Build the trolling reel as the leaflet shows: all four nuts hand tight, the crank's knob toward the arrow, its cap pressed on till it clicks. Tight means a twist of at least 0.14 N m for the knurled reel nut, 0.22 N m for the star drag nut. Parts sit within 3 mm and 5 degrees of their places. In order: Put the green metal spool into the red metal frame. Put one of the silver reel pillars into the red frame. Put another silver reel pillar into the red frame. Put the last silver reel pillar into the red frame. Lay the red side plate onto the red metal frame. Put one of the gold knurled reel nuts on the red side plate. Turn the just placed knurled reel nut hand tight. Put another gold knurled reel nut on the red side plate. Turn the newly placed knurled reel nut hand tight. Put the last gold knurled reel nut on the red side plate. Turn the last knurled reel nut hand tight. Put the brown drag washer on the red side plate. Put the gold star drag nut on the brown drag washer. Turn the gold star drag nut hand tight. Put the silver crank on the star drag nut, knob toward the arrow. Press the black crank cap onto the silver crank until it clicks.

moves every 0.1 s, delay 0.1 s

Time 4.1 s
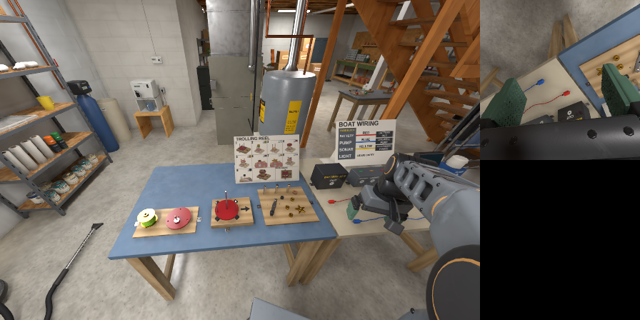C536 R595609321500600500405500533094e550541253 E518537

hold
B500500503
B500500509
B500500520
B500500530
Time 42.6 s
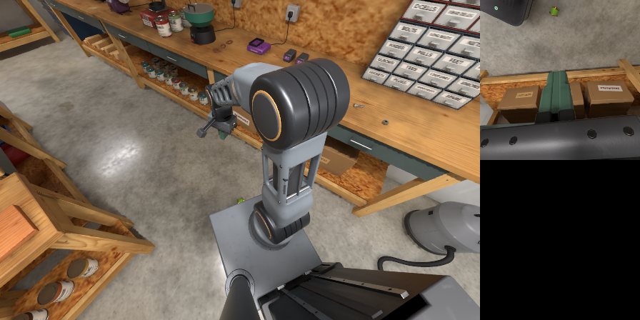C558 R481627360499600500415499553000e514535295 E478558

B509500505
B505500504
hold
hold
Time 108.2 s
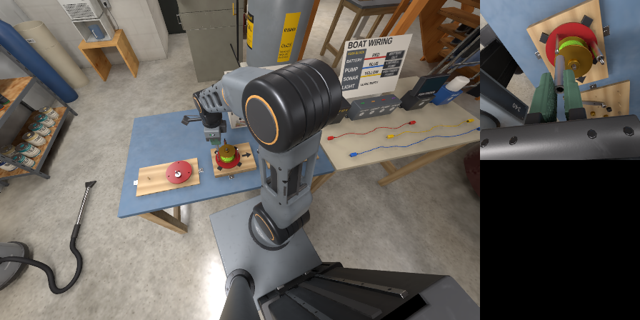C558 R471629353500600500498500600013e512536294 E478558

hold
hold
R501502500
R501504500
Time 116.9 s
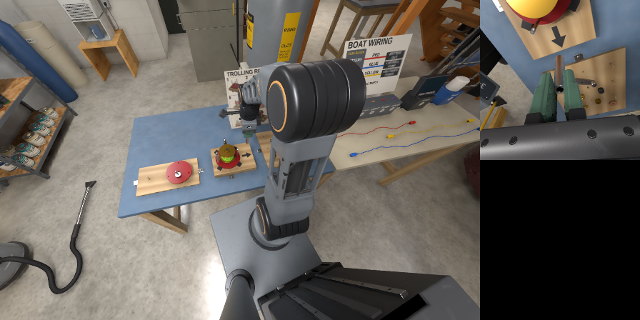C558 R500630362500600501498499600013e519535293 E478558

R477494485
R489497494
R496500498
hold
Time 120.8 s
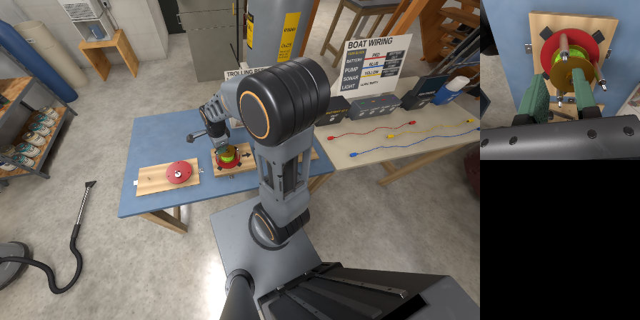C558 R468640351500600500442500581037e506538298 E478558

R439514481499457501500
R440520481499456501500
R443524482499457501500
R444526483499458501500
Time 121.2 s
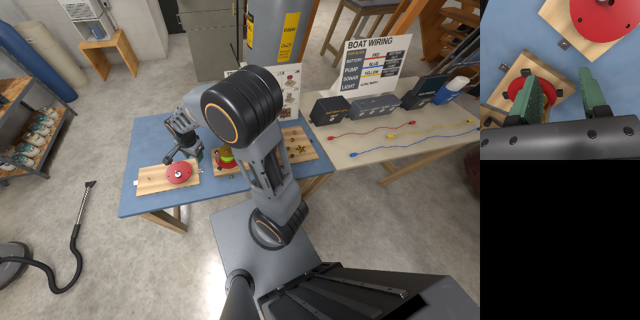C558 R442646343501600500404501529046e490545302 E478558

R453522485500465501500
R467516489500475501500
R481509494500485501500
hold
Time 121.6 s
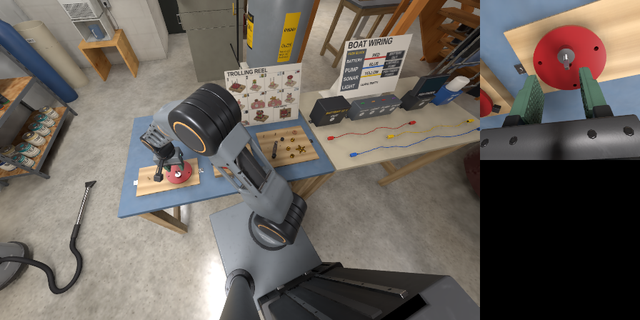C558 R424654337501600499401501484046e480552304 E478558

hold
hold
hold
R501506499
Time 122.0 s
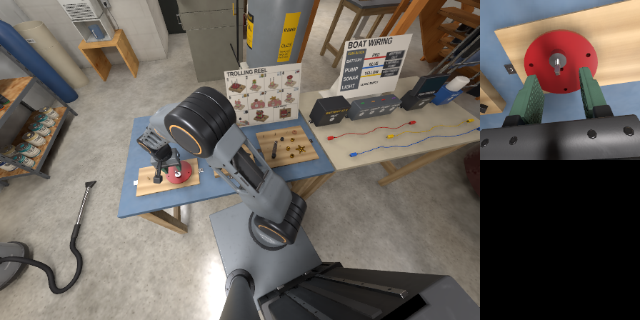C558 R423655337500600499402500481046e479552304 E478558

R503512498
R503517499499499500500
R501520500
R500521500
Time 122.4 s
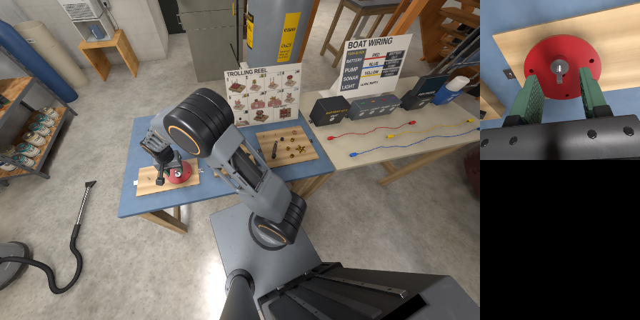C558 R424660337500600498402500480046e477555305 E478558

R500520500
R500517500
R501513500
R500507500
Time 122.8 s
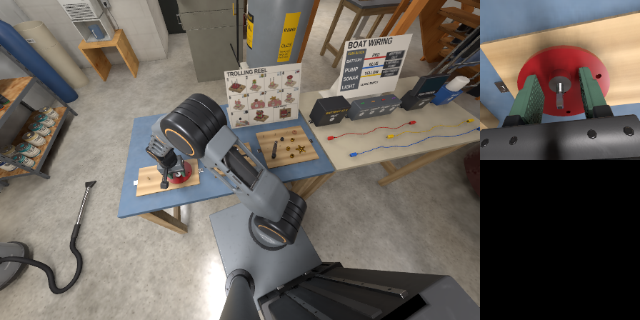C558 R424669337500600498402500480046e474558307 E478558

hold
R500500500
R501500500500500500460
R500500500500500500460
R500500500500500500460
hold
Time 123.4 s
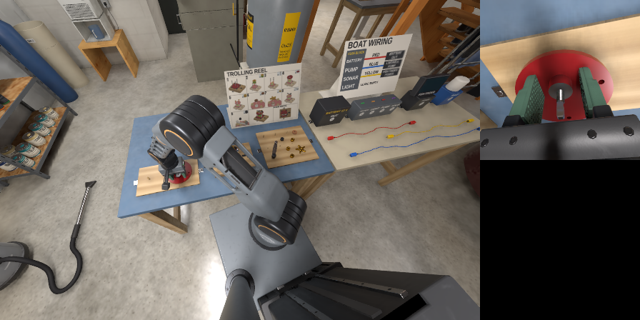C558 R424670337500600499402500480046e473559307 E478558

hold
hold
hold
R500500500500500500460
hold
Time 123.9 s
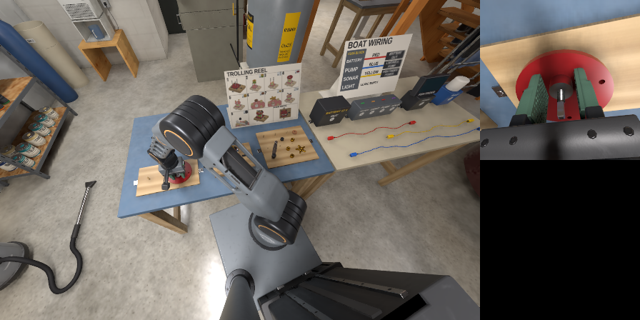C558 R424670337500600499402500480026e473559307 E478558

hold
hold
hold
R501491500
R504480502
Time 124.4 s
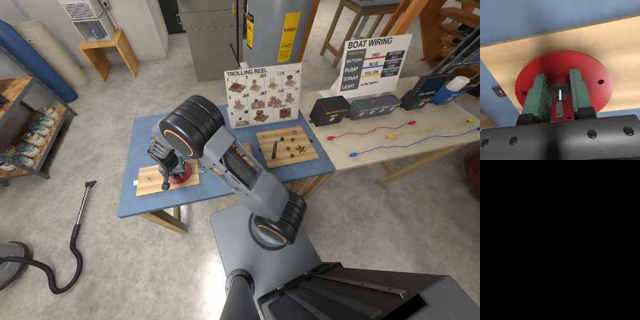C558 R424670337500600499402500480025e474558307 E478558

R516468506
R530460510
R538455512
R542456513
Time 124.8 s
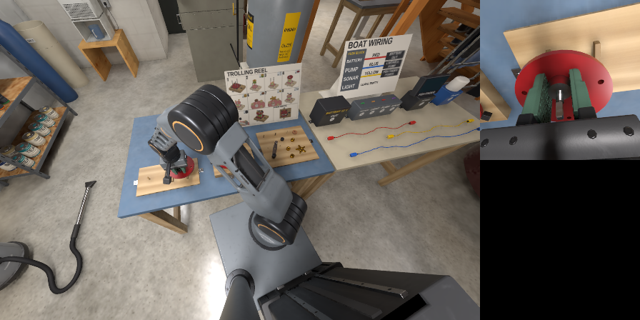C558 R433655340500600499402499480025e487547304 E478558

R546462515
R551471517
R556483518
R558493518
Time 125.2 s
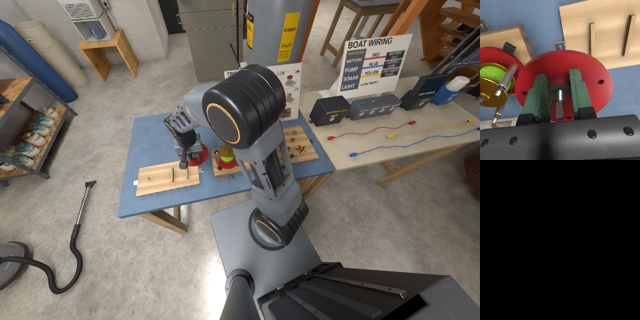C558 R454640346499600499402499480025e503539299 E478558

R558500518
R554503517
R541503513
R527503508
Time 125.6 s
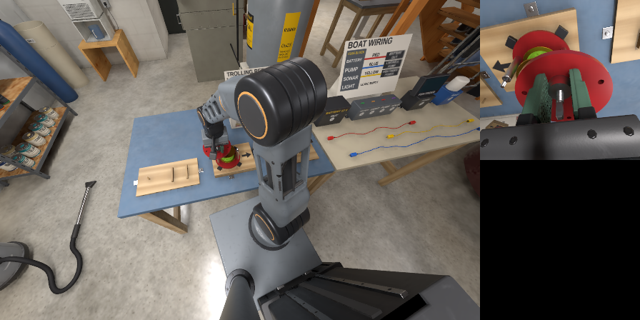C558 R475640352499600498402499480025e510537298 E478558

R513502504
R504500502501500500500
hold
hold
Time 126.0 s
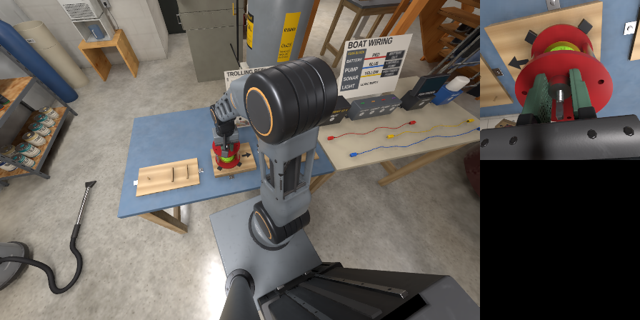C558 R483641354500600499402499480025e512536298 E478558

R500502500
R500505500500501500500
R500507500
R500507500
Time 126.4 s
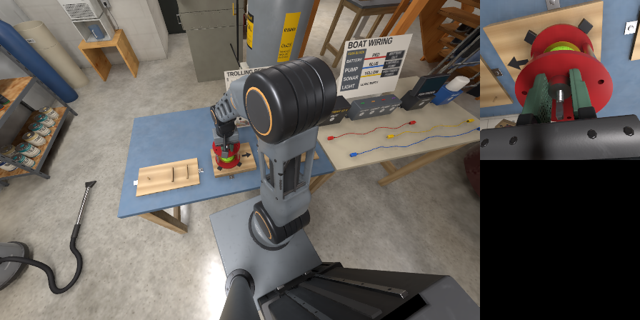C558 R483643354500600499402499481025e512537299 E478558

R500508500
R500509500
R500510500
R500509500
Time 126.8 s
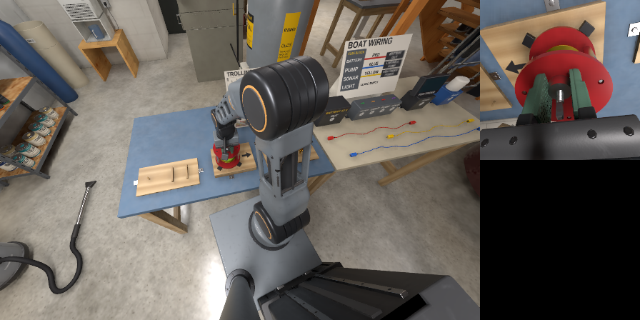C558 R483646354500600499402500481025e510538302 E478558

R500506500
hold
hold
R500502500499500500521
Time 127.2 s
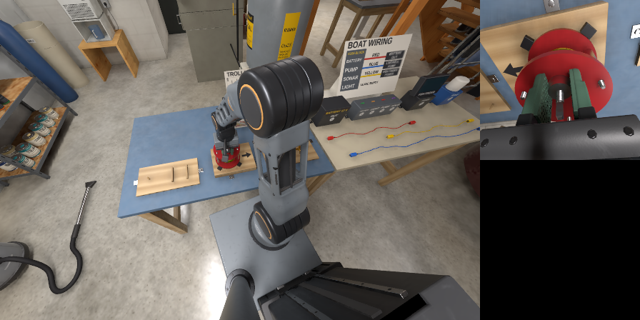C558 R483648354500600499402500481025e510538302 E478558

hold
hold
hold
hold
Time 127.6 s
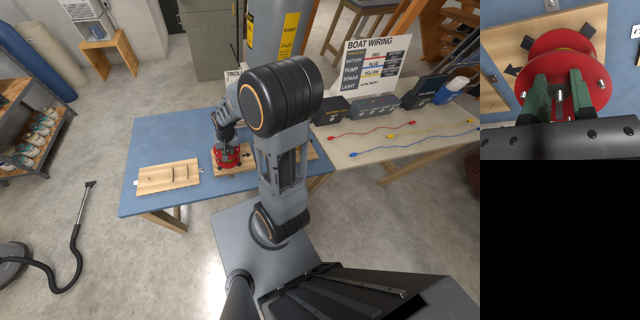C558 R483648354500600499402500481036e510538302 E478558

hold
hold
hold
R500498500
R500489500
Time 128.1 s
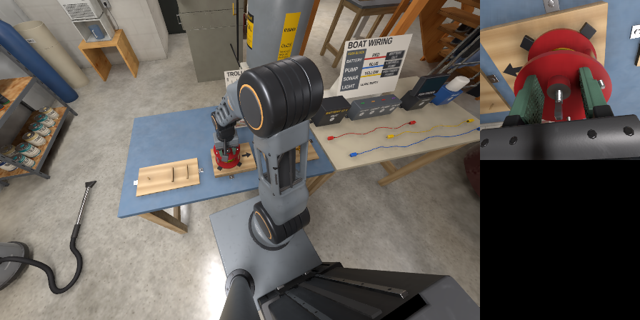C558 R483648354500600499402500481046e510538302 E478558

R500478500
R500471500
R505468502500498500500
R513468505500495500500
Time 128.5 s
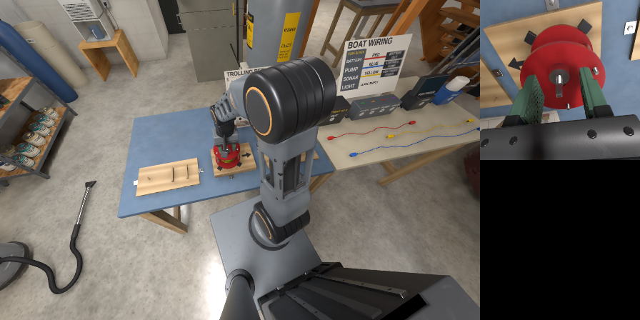C558 R483638354500600499402499481046e514536295 E478558

R527478509500487500500
R544496513500476500500
R554512516500469500490
R556522517500466500500
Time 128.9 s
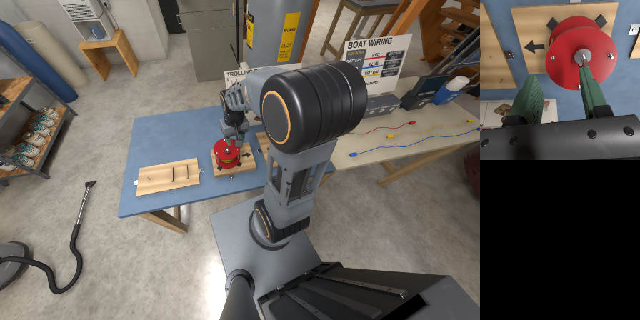C558 R497632359499600499410499456046e519535293 E478558

R555527516501466499500
R553529516501466499500
R553530516501466499500
R553530516501467499500
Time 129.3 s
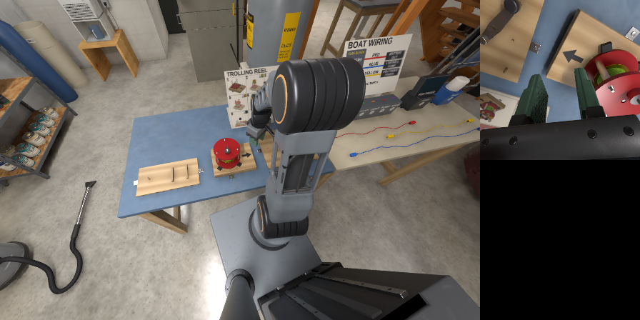C558 R521643365499600499444499417036e524538305 E478558

R554530516500466499500
R553529516500466499500
R552529515501467500500
R551529515501468500500
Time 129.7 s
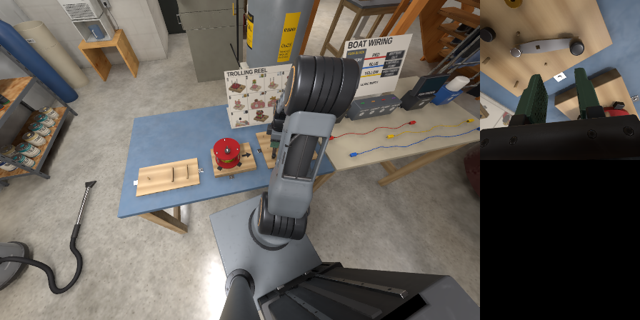C558 R544656372500600499491499400036e534545318 E478558

R544524513501473499500
R530517509501481499500
R516510505500489499500
R507505502
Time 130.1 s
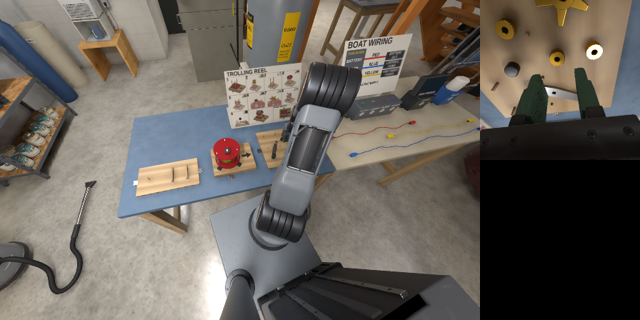C558 R561665377499600500526500403036e542552325 E478558

hold
R500500500501500500500
hold
hold
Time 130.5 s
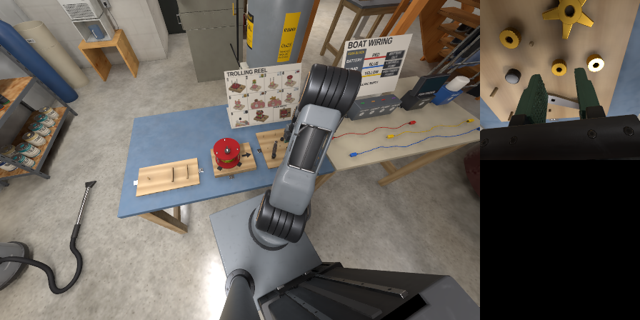C558 R562665377500600500528500404036e542552325 E478558

R500504500
R500510500
R500516501
R500518501
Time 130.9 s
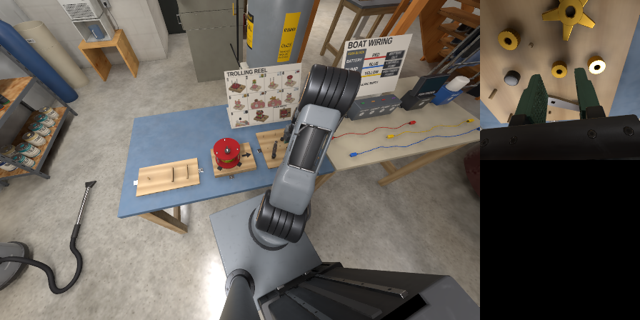C558 R562668377500600500528500404036e543554327 E478558

R500516500
R500512500
R500506500
hold
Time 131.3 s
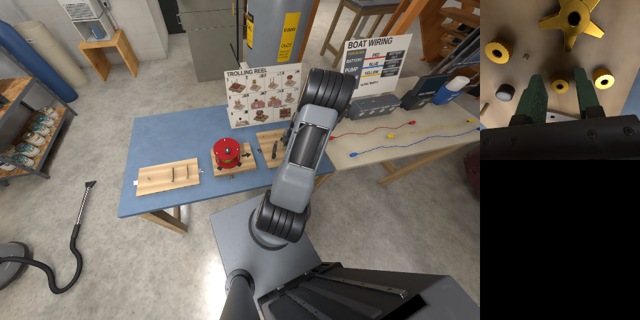C558 R562674377500600500528500404036e544557330 E478558

hold
R500500500500500500464
hold
hold
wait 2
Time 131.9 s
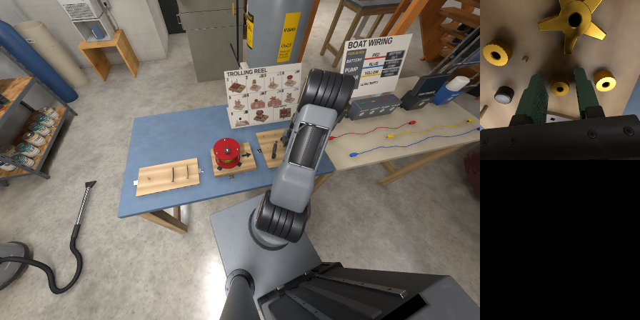C558 R562675377500600500528500404026e544557330 E478558

hold
hold
hold
hold
hold
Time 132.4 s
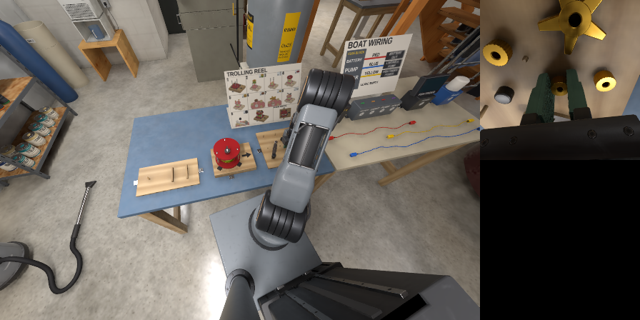C558 R562675377500600500528500404019e544557330 E478558

R499490500
R495480499500498500500
R481470494500489500500
R464465490500479500500
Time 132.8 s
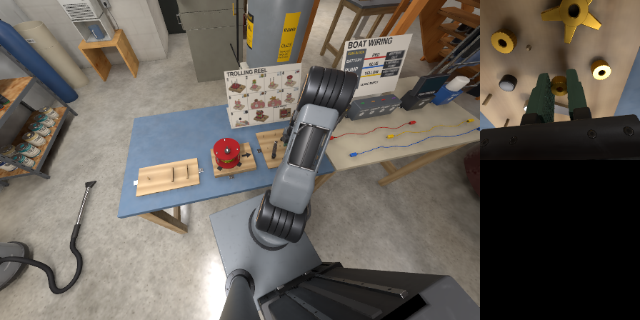C558 R558667376500600501534501406019e540552325 E478558

R453464487499475500500
R448467486499474500500
R446469486500473501500
R445470485499473501500
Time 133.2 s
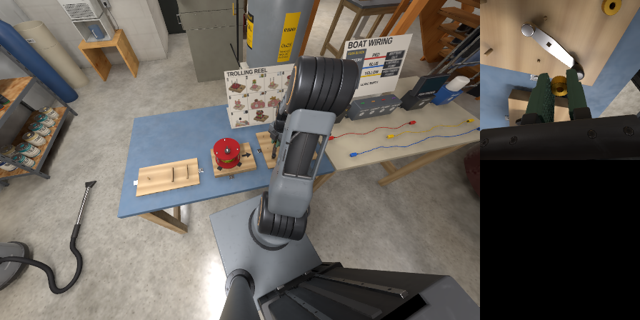C558 R536652371500600501568500426019e528542312 E478558

R445471485499473500500
R445471485500474501500
R445471485500474501500
R445471485499473501500
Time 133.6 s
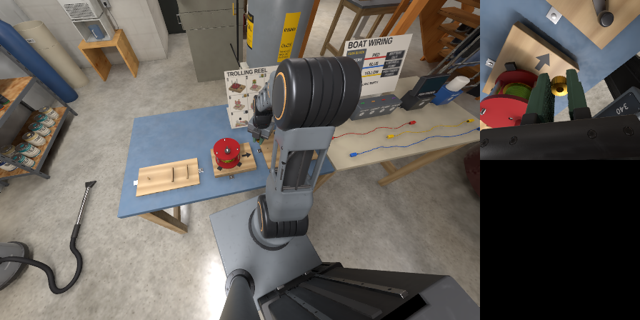C558 R512639364500600501591500459019e520536299 E478558

R444473486499473501500
R443476486500474501500
R441484484500474501500
R440495484499473500500
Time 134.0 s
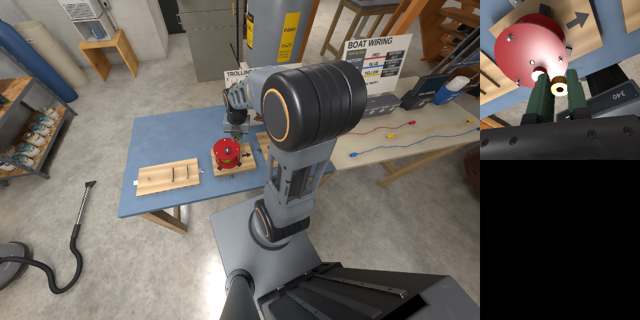C558 R487629358500600501600500498019e516535292 E478558

R451515487499474500500
R466533491500476501500
R481534495500482501500
R491526498500488501500
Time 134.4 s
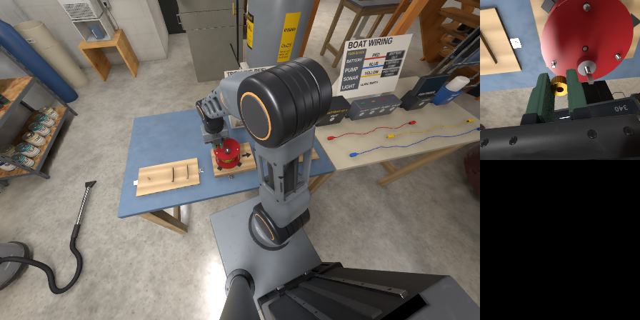C558 R472639354500600500595500532019e509537298 E478558

R497514499500494501500
hold
hold
hold
R500502501
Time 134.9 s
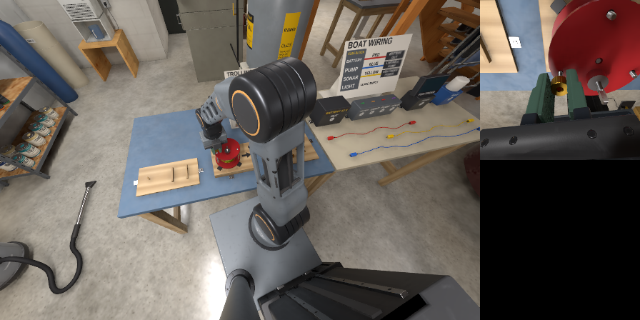C558 R471643353499600500593501537019e507538300 E478558

R501505500
R501507500
R500508500
R500508500
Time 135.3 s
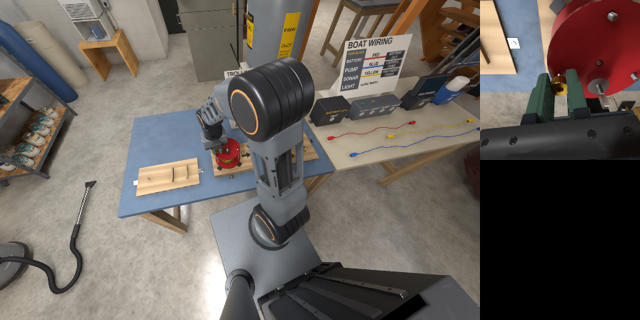C558 R471645354499600500593501537019e506539302 E478558

R500507500
R500507500
hold
hold
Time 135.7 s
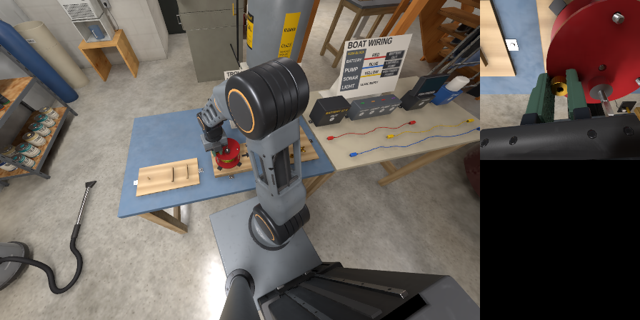C558 R471647353500600499593501536019e506539303 E478558

R500502501500524500500
R499501501500549500500
R499501501500559500500
R499501501500560500500
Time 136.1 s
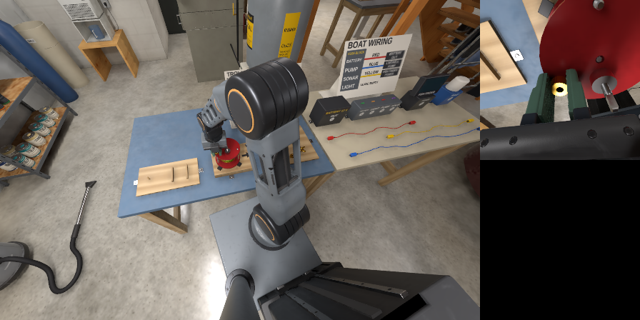C558 R471647353499600500600500491019e506539303 E478558

R499501501500560500500
R499501501500560500500
R499501501500560500500
R499501501500560500500
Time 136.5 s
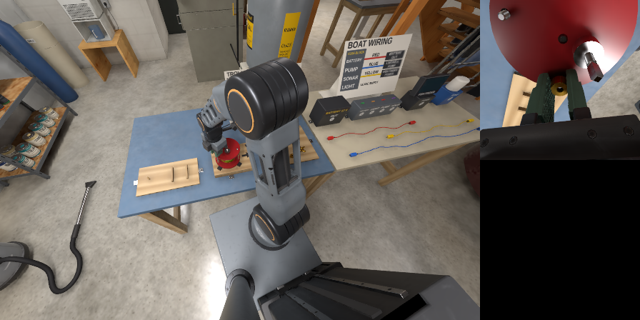C558 R471647353500600500554500416019e505539303 E478558

R499501501500560500500
R500501501500560501500
R500501501500560501500
R500501501499560500500
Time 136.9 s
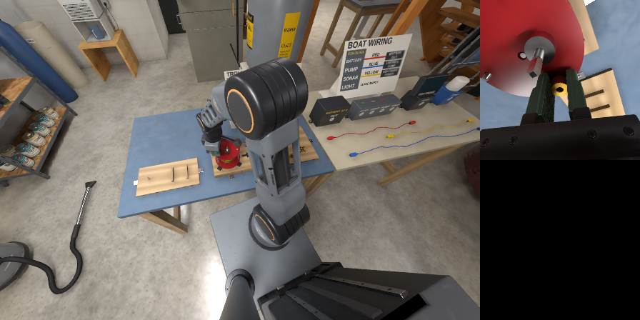C558 R471647353499600500468500405019e506539303 E478558

R500501501499560500500
R500500501500559500500
R500500501500559500500
R500500501500560501500
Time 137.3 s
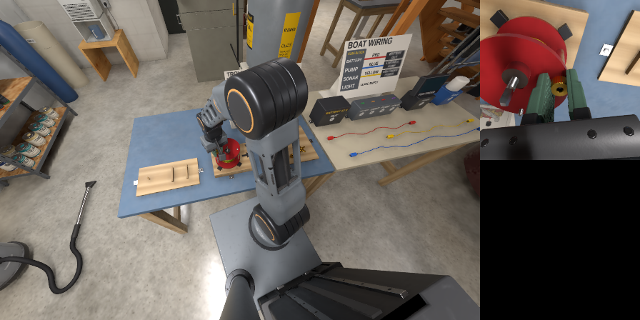C558 R471647354500600500406500466019e505539303 E478558

R500500501500560501500
R500500501500560500500
R500500501500559500500
R500500501500559501500
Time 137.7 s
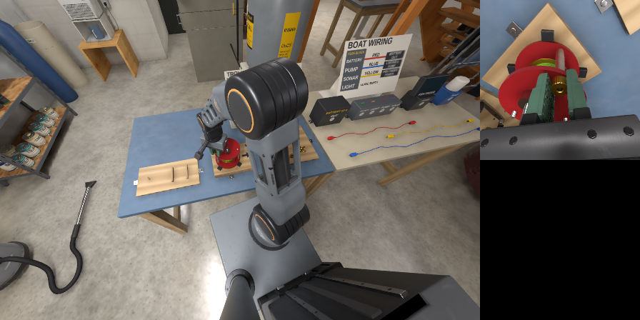C558 R471647354500600500415500553019e505539303 E478558

R500500501500559501500
R500500501500559500500
R500500501500559500500
R500500501500559500500
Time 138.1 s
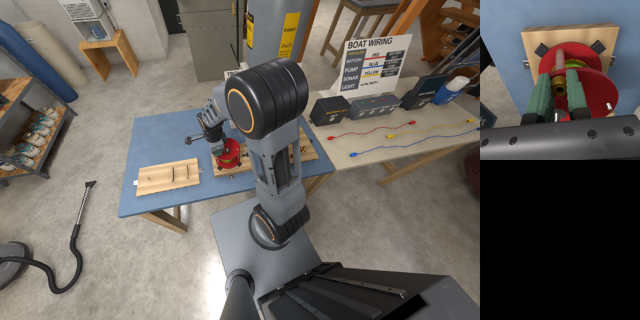C558 R471647354500600500489500599019e506539303 E478558

R499500501500559500500
R499499501500556500510
R499499501500535500509
hold
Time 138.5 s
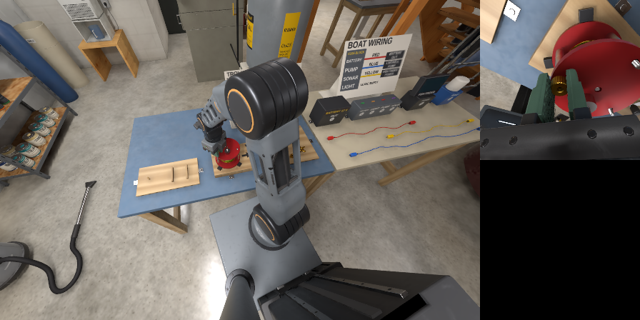C558 R471647353500600500566500575019e506539303 E478558

R500500500
R501500499500496500500
R500500500500476500500
R500500500500455500500
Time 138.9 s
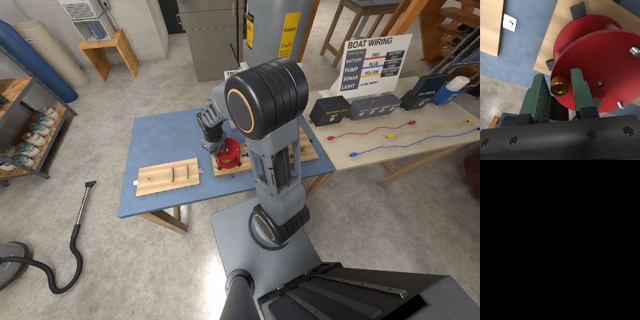C558 R471647353500600500564500577029e506539303 E478558

R500500500500446500500
R500500500500445500500
R500500500500444500500
R500500500500444500500
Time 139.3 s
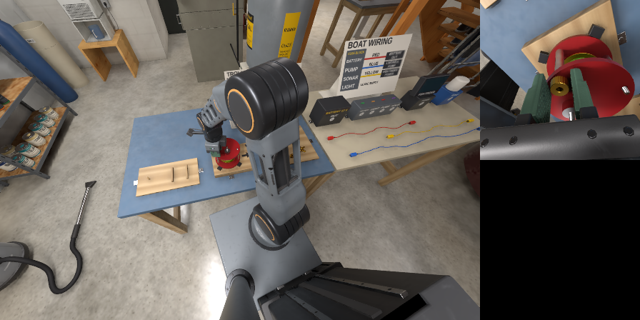C558 R471647353500600500489500599028e506539303 E478558

R500500500500444500500
R500500500500445500500
R500500500500444500500
R500500500500444500500
